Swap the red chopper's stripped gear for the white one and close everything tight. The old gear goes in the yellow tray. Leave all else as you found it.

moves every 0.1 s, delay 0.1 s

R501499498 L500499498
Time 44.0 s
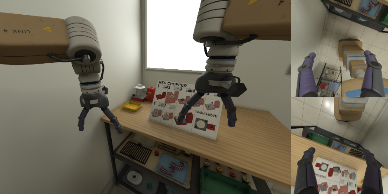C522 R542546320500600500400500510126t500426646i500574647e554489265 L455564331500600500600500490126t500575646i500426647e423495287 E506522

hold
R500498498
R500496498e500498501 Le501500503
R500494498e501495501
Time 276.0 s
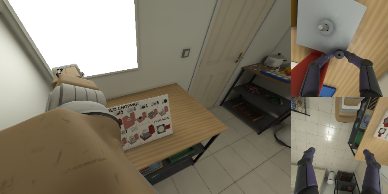C540 R600540256500600499446500584126t500426646i500574647e562482209 L393665384500600500432500573023t500520647i500481647e419554348 E557540

Lt500491496i500512495
Lt500486494i500519492
Lt500486495
L500497498501504500500
L500497498501522500500
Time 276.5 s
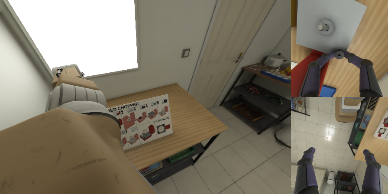C540 R600540255500600499446500584126t500426646i500574647e563482208 L393665383500600500432500573019t500518646i500482646e419554348 E557540

L500497498500542500500
L500498498500552500500
L500498498500555500500
L500497498500556500500
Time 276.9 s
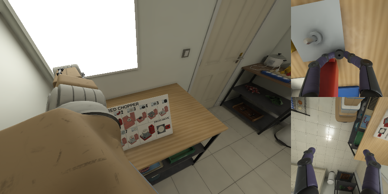C540 R600540255500600499446500584126t500426646i500574647e563482208 L393665384500600500486500599019t500518646i500482646e419554348 E557540

L500497498501555500500
L500498498501555500500
L500498498500555500500
L500498498500555500500
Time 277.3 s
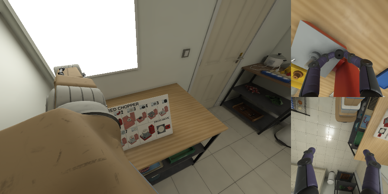C540 R600540255500600499446500584126t500426646i500574647e563482208 L393665384500600500563500578019t500518646i500482646e420554349 E557540

L500498498500551500500
L499497498500533500500
L499497498501512500500
hold
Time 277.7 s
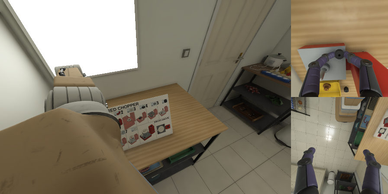C540 R600540256500600499446500584126t500426646i500574647e562482209 L393665383500600500595500530019t500518646i500482646e420554349 E557540

L500498498500500500500
hold
hold
Lt500491497i500514495
L500498498500497500500t500497499i500505499
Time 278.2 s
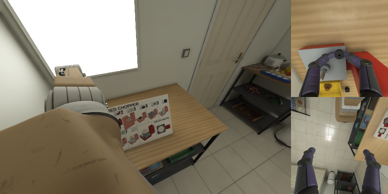C540 R600540256500600499446500584126t500426646i500574647e562482209 L393665383500600500596500529019t500518646i500482646e420554349 E557540

L500497498500486500500t500501500i500499500
L500498498500472500500t500503500i500497500
L500498498500456500500t500504500i500496500
L499498498500445500500
